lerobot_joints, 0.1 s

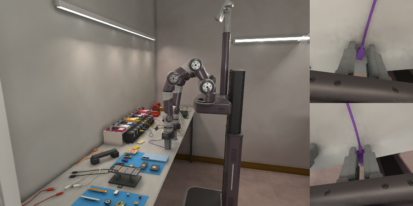R joints -55 58 25 84 0 13 -121, 282 134 840, 0 0 -100, -6 -100 0, 14. L joints 14 29 80 71 23 0 126, 304 249 812, 0 0 -100, -30 -96 0, 24. Torso joints 828. Base. Camera -5 1551 1408, 29 -94 -20, -96 -29 -1
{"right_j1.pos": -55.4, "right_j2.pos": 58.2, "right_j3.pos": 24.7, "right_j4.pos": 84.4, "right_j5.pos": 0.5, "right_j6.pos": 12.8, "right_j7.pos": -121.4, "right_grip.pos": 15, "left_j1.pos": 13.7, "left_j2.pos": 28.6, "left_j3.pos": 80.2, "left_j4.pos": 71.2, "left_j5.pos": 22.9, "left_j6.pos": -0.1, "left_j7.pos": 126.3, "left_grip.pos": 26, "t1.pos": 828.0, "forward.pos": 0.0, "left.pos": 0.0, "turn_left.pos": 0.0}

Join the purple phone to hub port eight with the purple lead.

{"right_j1.pos": -55.4, "right_j2.pos": 58.1, "right_j3.pos": 24.7, "right_j4.pos": 84.5, "right_j5.pos": 0.5, "right_j6.pos": 12.8, "right_j7.pos": -121.4, "right_grip.pos": 0, "left_j1.pos": 13.6, "left_j2.pos": 28.9, "left_j3.pos": 80.0, "left_j4.pos": 71.1, "left_j5.pos": 22.9, "left_j6.pos": -0.1, "left_j7.pos": 126.3, "left_grip.pos": 0, "t1.pos": 827.9, "forward.pos": 0.0, "left.pos": 0.0, "turn_left.pos": 0.0}
